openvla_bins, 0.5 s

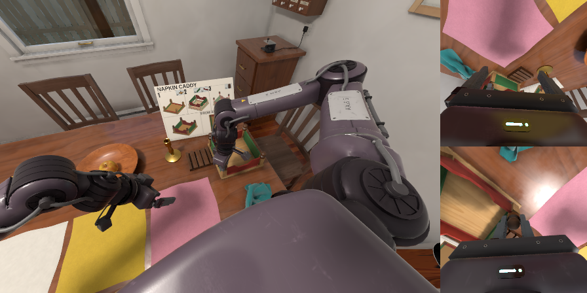R 18 85 652, 0 61 79, -46 70 -54, 27. L -208 149 499, 23 28 93, -83 -44 34, 110. Base. Head -33 52. Camera 670, 0 -61 -79

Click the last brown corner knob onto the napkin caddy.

127 130 130 128 127 127 0 128 128 128 128 128 128 255 128 128 128 128 128
